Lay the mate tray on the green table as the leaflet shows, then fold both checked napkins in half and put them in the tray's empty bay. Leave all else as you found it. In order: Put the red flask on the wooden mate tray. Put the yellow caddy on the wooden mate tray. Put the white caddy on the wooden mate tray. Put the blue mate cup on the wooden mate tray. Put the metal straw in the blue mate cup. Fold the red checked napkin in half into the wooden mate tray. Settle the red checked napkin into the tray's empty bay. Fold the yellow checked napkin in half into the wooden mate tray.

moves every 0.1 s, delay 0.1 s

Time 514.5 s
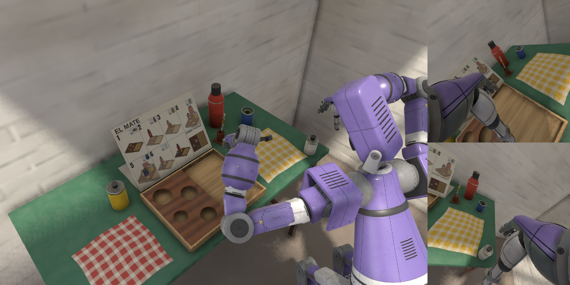C543 R623713513500600500466500594096t515488623i521606624m504606625r487607622e700681516 L527728474500600500535500406096t515512623i521394624m504394625r487393622e524725393

hold
R500498500 L500498500
R500493499e497501503 L500493500e500494500
R500487499e495498505 L500487499e500488500
R500481500e495492504 L500481499e501482499
R500477500501500500500e496487502 L500477500e501476498
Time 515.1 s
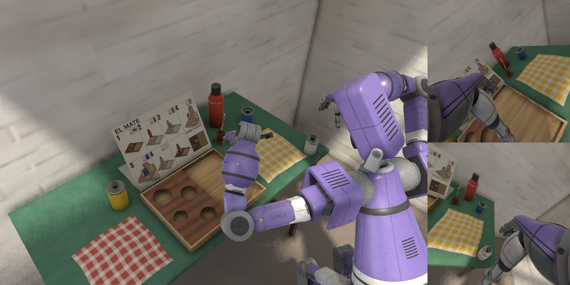C543 R623707513500600500466500594096t515488623i521606624m504606625r487607622e699679517 L527722474500600500535500406096t515512623i521394624m504394625r487393622e524720393

R500473500e496484500 L500472500501500500500e500471498
R500472500e497483499 L500472500e500471498
R500478499e498484499 L500478500e501476498
R500480500e499484499 L500480500e501478498
R500479500e500483498 L500480500e501477498
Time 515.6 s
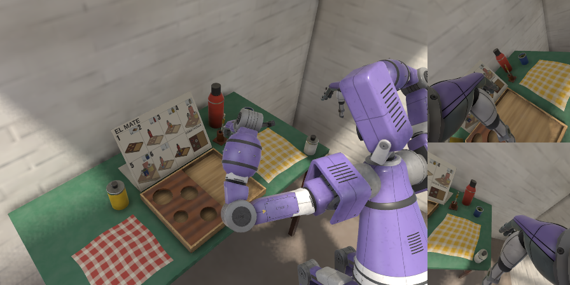C543 R623694512500600501466499594096t515488623i521606624m504606625r487607622e697670517 L527709474500600501535501406096t515512623i521394624m504394625r487393622e524706392

R500482500e500484498 L500482500e501479498
R500482499e500484499 L501481500e501479498
R500480500e500482498 L500479500e501477497
R500479500e501482498 L500479500e501476496
R500478500e501481497 L500479500e502474496
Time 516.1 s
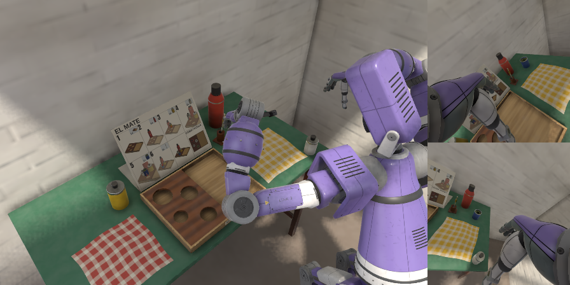C543 R623683512500600501465499594096t515488623i521606624m504606625r487607622e697661516 L528698474499600501534501406096t515512623i521394624m504394625r487393622e525693390

R500481500e501482497 L500481500e502476496
R500479500e501481497 L500479500e502473495
R500480500e501481496 L500479500e502471494
R500483501e502484496 L500483500e503473493
R500490501e503488497 L500490501e502478494
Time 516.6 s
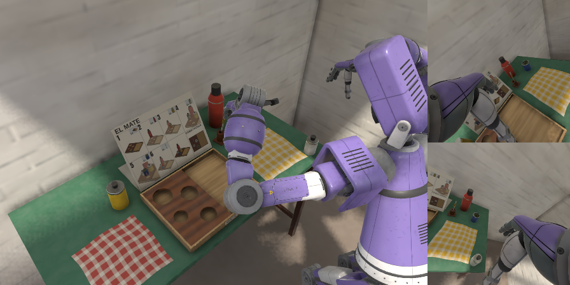C543 R623673512500600501465499594096t515488623i521606624m504606625r487607622e698651514 L528688474500600501534501406096t515512623i521394624m504394625r487393622e526678388

R499496501499500500500 L499496501499500500500
R499501502 L500500501
R500502501
L500498500
hold
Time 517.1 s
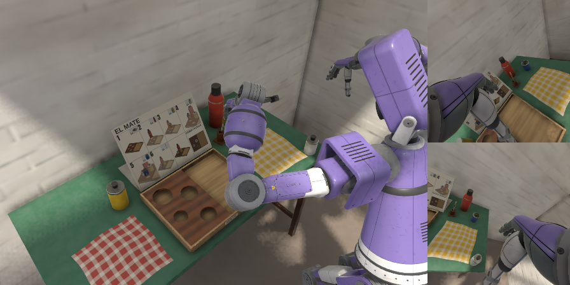C543 R622672513500600500465500594096t515488623i521606624m504606625r487607622e698650514 L528687475500600500534500406096t515512623i521394624m504394625r487393622e526675387

Li500501500m500501500r500501500
R502503504501500502500e507500499 L500502500501499499500
R505508509501501505500e518501498 L499507499502497497500
R507514515502501509500e527509499 L499513497504494494500i500499500
R508519521503500513500 L500519495506492492500
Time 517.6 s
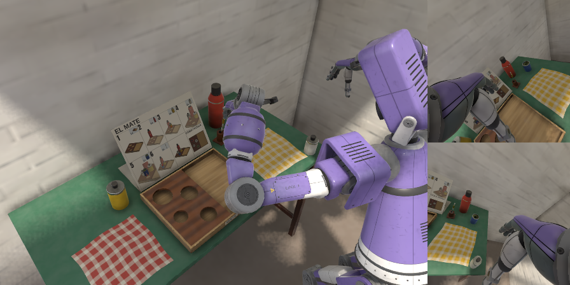C543 R624675517493600502467496594096t515488623i521606624m504606625r487607622e705651513 L527690474504600503539501408096t515512623i521395624m504395625r487394622e526682387

R510526527502499516500 L499524494507491491500
R511528532502499517500e543544498 L499527494508490490500t500499500
R513531534501499518500e544547492 L500529494508490489500
R515534536500499519500 L500531493509489489500
R517535537500500519500 L501531494509489490500
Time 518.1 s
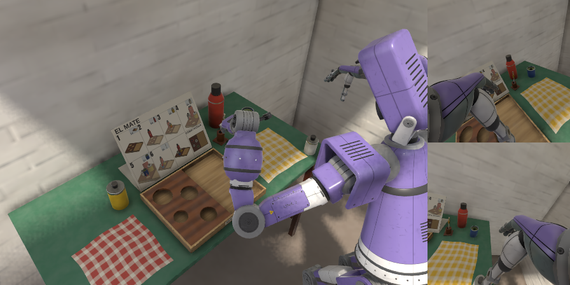C543 R629691534462593503468484593096t515488623i521606624m504606625r487607622e728674511 L528705471521595521556506417096t515511623i521395624m504395625r487394622e534713387

R520536539499501519500 L502533496509490490500
R521534539498501517500 L502533498510490490500
R523535539497502517500 L502535498510489490500
R525534538497503516500 L502535500510490491500
R527535538497505516500 L503536502511490492500
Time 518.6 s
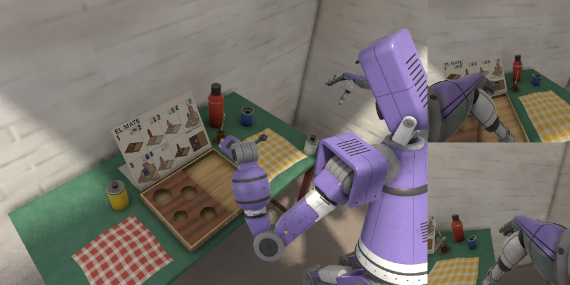C543 R639709554435576501476479595096t515488623i521606624m504606625r487607622e744687499 L529723471531584544572509432096t515511623i521395624m504395625r487394622e554736383

R528534538497506515500 L503537504512490492500
R530533536496507514500 L504538506512489492500
R532532535496509514500 L504539508512489492500
R532529534496510513500 L504538511512490492500
R534529533496511512500 L504539517513490493500e542512504
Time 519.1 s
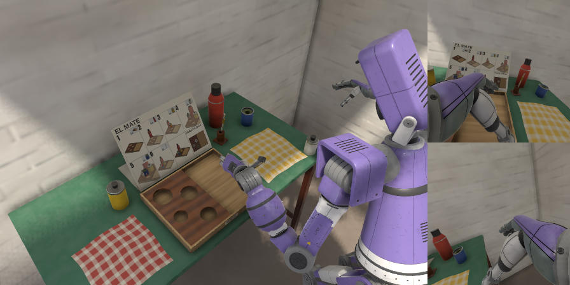C543 R655726573418557506495482598096t515488623i521606624m504606625r487607622e747693494 L531743476532567567585510449096t515511623i521395624m504395625r487394622e582751384

R536528532497513512500 L504539523513490493500e530505498
R538526529497514511500 L504534531512491493500e512502501
R538523526498515510500 L503526540510492493500e498503510
R539521525498516510500 L501512548507495494500e489505525
R540520522498516509500 L499496550504498495500e481504535
